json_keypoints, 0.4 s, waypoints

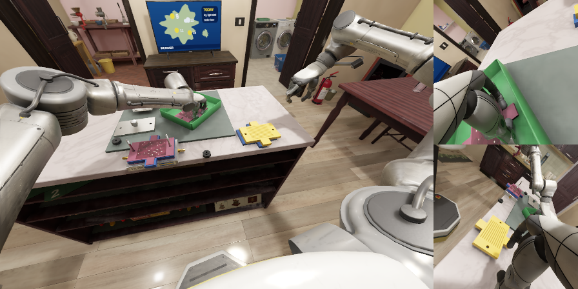R 551 -525 151, 0 0 -100, 11 99 0, 28, tips 15 20 122, 17 82 124, 7 47 80, -11 43 71. L 768 -147 24, 12 4 -99, -60 80 -4, 10, tips 17 -32 123, 18 -69 124, 7 -49 68, -12 -47 60. Base. Head -19 46. Camera 133 -29 466, 66 -22 -72, -32 -95 0
{"right": {"points": [551.2, -525.3, 271.1, 548.6, -549.4, 151.1, 554.1, -501.6, 151.0], "thumb": [14.7, 20.1, 122.1], "index": [16.6, 81.7, 123.6], "middle": [6.7, 47.2, 80.1], "ring": [-10.6, 43.4, 71.2]}, "left": {"points": [753.4, -151.1, 143.4, 758.7, -134.6, 23.8, 776.9, -158.7, 25.1], "thumb": [16.6, -32.1, 122.6], "index": [18.0, -68.6, 124.0], "middle": [7.2, -48.6, 68.2], "ring": [-11.5, -46.6, 60.4]}, "base": [0.0, 0.0, 0.000], "head": [-0.325, 0.798]}

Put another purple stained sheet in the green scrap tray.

{"right": {"points": [560.8, -458.2, 271.1, 557.8, -482.3, 151.1, 563.7, -434.3, 151.1], "thumb": [14.5, 20.0, 122.1], "index": [16.7, 81.5, 123.6], "middle": [6.7, 47.2, 80.2], "ring": [-10.6, 43.4, 71.3]}, "left": {"points": [753.1, -150.9, 150.1, 758.4, -134.0, 30.4, 777.0, -158.7, 31.7], "thumb": [16.6, -31.3, 122.5], "index": [17.9, -69.7, 124.3], "middle": [7.2, -48.6, 68.7], "ring": [-11.1, -46.1, 61.1]}, "base": [0.2, 0.0, 0.000], "head": [-0.324, 0.798]}
